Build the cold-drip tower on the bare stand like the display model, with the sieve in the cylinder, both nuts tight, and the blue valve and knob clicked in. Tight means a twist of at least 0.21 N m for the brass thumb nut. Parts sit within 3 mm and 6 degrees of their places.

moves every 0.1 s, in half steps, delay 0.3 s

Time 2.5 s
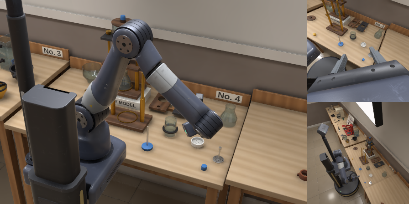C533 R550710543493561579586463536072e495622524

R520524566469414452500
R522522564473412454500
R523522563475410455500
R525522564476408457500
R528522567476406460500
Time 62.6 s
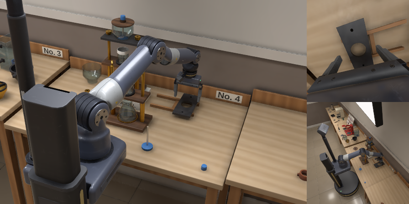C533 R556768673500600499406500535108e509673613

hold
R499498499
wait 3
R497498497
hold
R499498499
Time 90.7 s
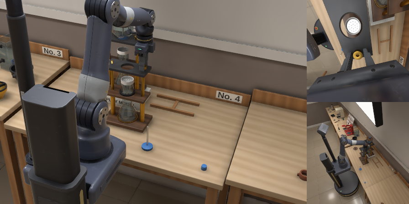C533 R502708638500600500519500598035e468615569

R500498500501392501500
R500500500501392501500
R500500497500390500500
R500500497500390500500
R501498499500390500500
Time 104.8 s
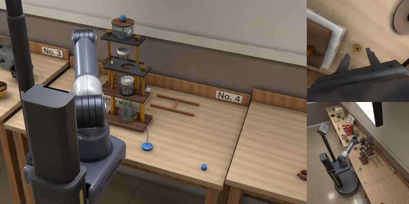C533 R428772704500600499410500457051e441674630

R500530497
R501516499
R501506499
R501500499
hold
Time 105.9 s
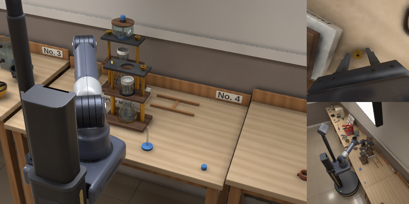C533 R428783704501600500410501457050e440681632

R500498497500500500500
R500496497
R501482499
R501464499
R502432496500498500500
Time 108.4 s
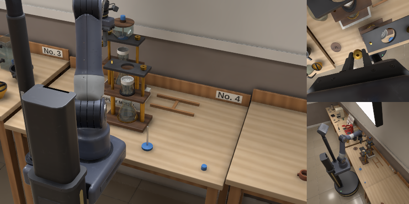C533 R457692656501600500592500460026e456615573

R506510495500502500500
R503504497
hold
hold
hold
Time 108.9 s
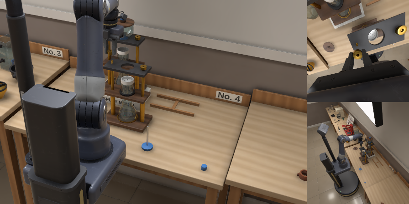C533 R465697648501600500592499460026e458614567

hold
hold
R500500500
hold
hold
R501498499
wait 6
R505508509
R509520516
R508534512
R503540503
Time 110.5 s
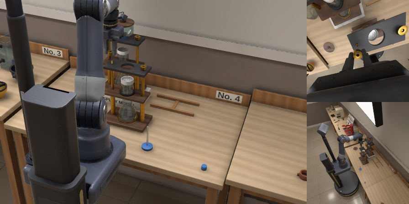C533 R465698648501600500592500460026e458614568

R501536499
R501528499500504500500
R501514499500530500500
R501502499500562500500
R501500499500586500500
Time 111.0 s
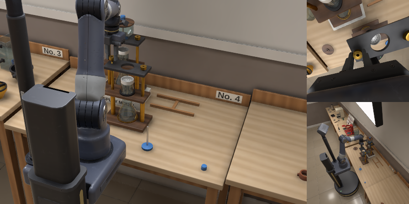C533 R467706651501600500592500460026e459615573

R501500499500600500500
R501500499500606500500
R501500499500608500500
R501500499500608500500
R501500499500608500500
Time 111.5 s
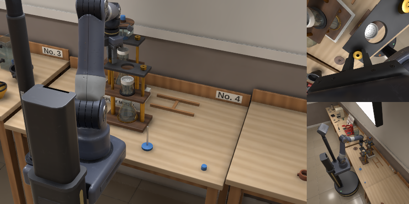C533 R467708651500600500554500416026e459615573

R501500499500606500500
R501500499500606500500
R501500499500608500500
R501500499500608500500
R501500499500606500500
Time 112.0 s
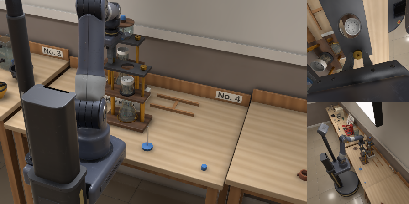C533 R467708651501600500458500409026e459615574

R501500499500606500500
R501500499500608500500
R501500499500608500500
R501500499500606500500
R501500499500606500500
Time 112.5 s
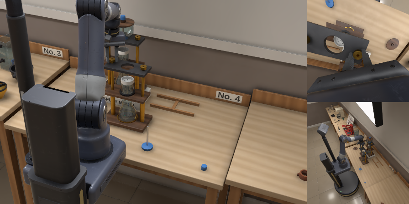C533 R467708651501600500401500486026e459615574

R501500499500608500500
R501500499500608500500
R501500499500608500500
R501500499500606500500
R501500499500608500500
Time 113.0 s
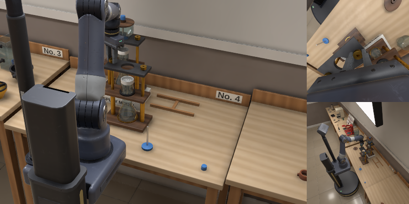C533 R467708651500600500435500576026e459615574

R501500499500608500500
R501500499500606500500
R501500499500606500500
R501500499500608500500
R501500499500606500500
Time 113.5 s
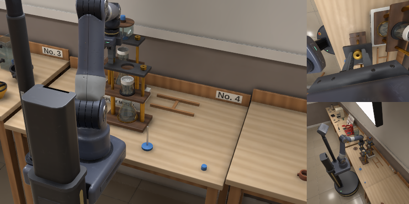C533 R467708651500600500530500596026e459615574

R501500499500594500500
R501500499500576500500
R501500499500544500500
R501500499500516500500
hold
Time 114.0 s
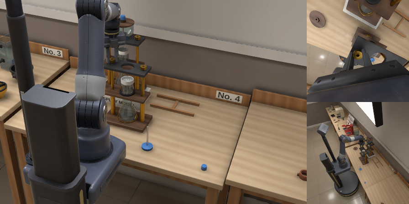C533 R467708651501600500595499531026e459615573

hold
R503500500500468500510
R503500500500434500509
R501500499500412500500
R500500497500398500500
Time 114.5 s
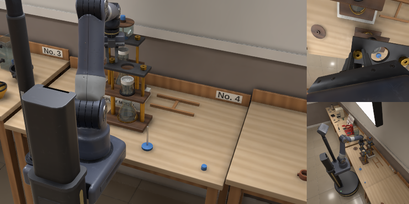C533 R467708651501600500599499512026e459615574

R500498497500392500500
R501498499500390500500
R500498500499390501500
R500500500499392501500
R501500499501392501500
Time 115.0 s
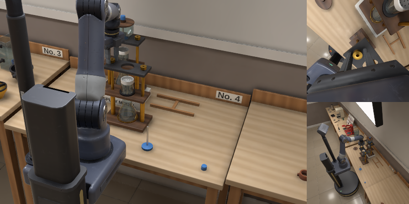C533 R467708651501600500560500580035e459615574

R501498499501390501500
R500498497500390500500
R500500497500392500500
R501500499500390500500
R501498499500390500500
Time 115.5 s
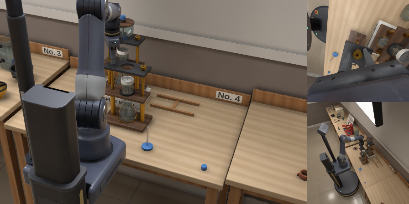C533 R467708651500600500463500593035e459616574

R500498500500390500500
R500498500500392500500
R501500499500392500500
R500498497500392500500
R500498497500390500500
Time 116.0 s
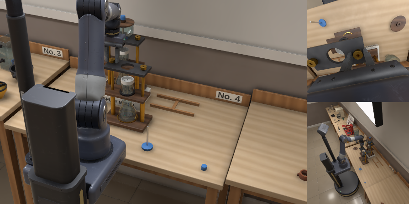C533 R467708651500600500401500517035e459616574

R501498499500390500500
R501500499500392500500
R501500499501392501500
R500498497501390501500
R500498497500392500500
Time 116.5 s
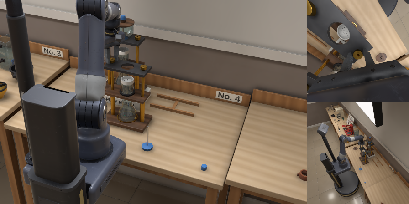C533 R467708651501600499434500425035e459616574

R500498497501390499500
R500500500500390500500
R501498499500390500500
R501500499500394500500
R500498497500404500500
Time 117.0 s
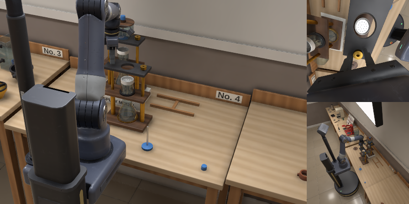C533 R467708651500600500528500404035e459615574

R500498497500428500465
R501498499501486501500
R501500499501546501500
R500500500500586500500
R500500500500602500500
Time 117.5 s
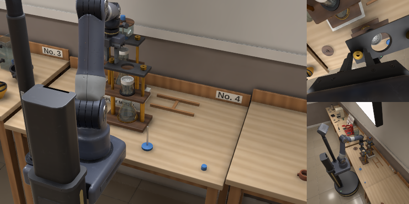C533 R467708651501600499592499462033e459615574

R500500500500608500500
R500500500500610500500
R500500500500610500500
R500500500500610500500
R500500500500608500500
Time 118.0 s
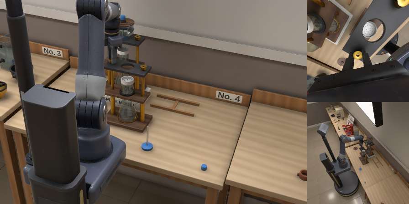C533 R467708651500600500544499410026e459615574

R500500500500608500500
R500500500500610500500
R501500499500608500500
R501500499500610500500
R501500499500610500500
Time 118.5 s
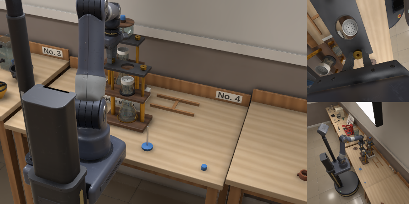C533 R467708651500600500447500416026e459615574

R501500499500608500500
R501500499500610500500
R501500499500610500500
R501500499500610500500
R501500499500608500500
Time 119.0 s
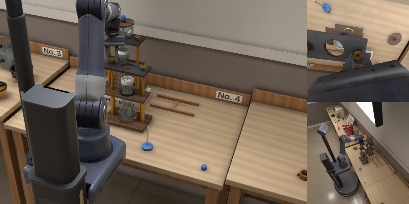C533 R467708651500600500400500501026e459615573

R501500499500608500500
R501500499500610500500
R501500499500610500500
R501500499500610500500
R501500499500610500500
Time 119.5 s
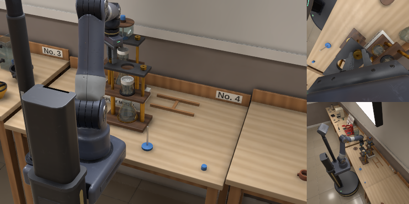C533 R467708651501600500448501585026e459615574

R501500499500610500500
R501500499500610500500
R501500499500610500500
R501500499500606500500
R501500499500596500500
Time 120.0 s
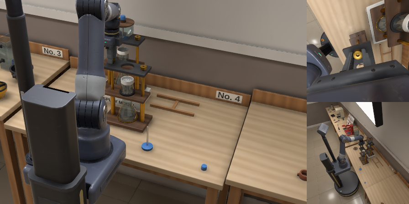C533 R467708651501600500546500589026e459615574

R501500499500578500500
R501500499500546500500
hold
R501500499500502500500
hold
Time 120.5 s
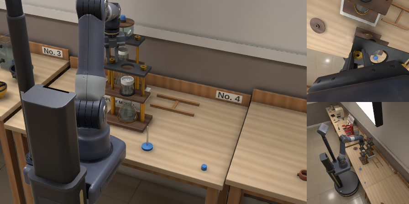C533 R467708651500600500598500519026e459616574

R501500499500496500510
R501500499500468500509
R501500499500438500500
R501500499500414500500
R501500499500398500500
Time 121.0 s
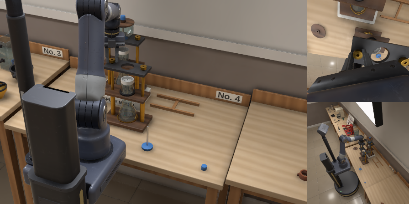C533 R467708651500600500599500516033e459616574

R500498497501392501500
R500498497501392501500
R501498499500392500500
R500500500500392500500
R500500500500390500500
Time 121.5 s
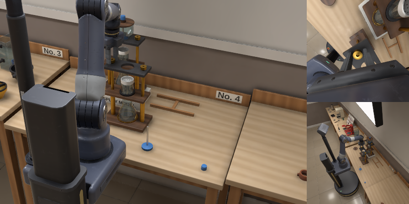C533 R467708651500600500551500586035e459615574

R501498499500390500500
R501498499500390500500
R501500499500392500500
R500500497500390500500
R500498497500392500500
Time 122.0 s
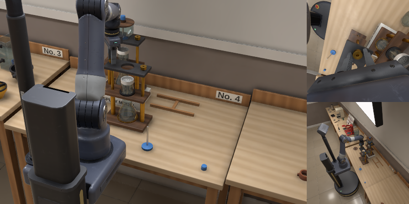C533 R467708651500600500454500589035e459616574

R501498499500390500500
R500500500500390500500
R500500500500390500500
R500498497500390500500
R500498497500392500500
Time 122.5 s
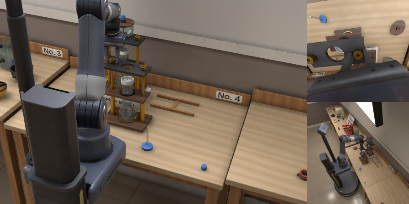C533 R467708651501600500400501508035e459616574

R501500499500390500500
R501500499500390500500
R501498499500392500500
R500498497500390500500
R501500499500390500500
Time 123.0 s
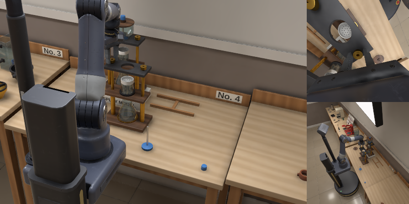C533 R467708651501600500441500419035e459616574

R501500499500390500500
R501498499500392500500
R500498497501392501500
R500498497501392501500
R501500499500406500500
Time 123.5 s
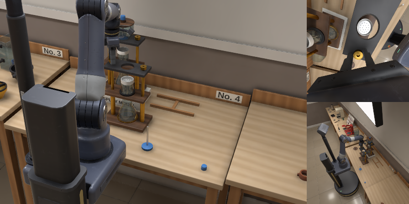C533 R467708651501600499538499407035e459616574

R501500499500428500465
R501500499500484500500
R501498499500546500500
R501498499500586500500
R501498499500604500500
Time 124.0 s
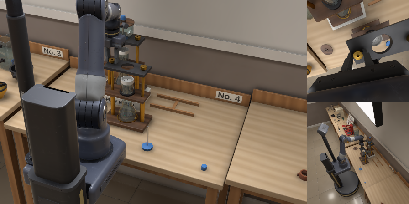C533 R467708651500600500593500463028e459616574

R501498499500608500500
R500498500500608500500
R500498500500608500500
R500498500500610500500
R500498500500610500500
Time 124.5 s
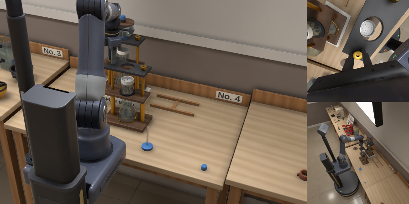C533 R467708651500600500534500406026e459616574

R500498500500608500500
R500498500500610500500
R500498500500610500500
R500498500500610500500
R500498500500608500500
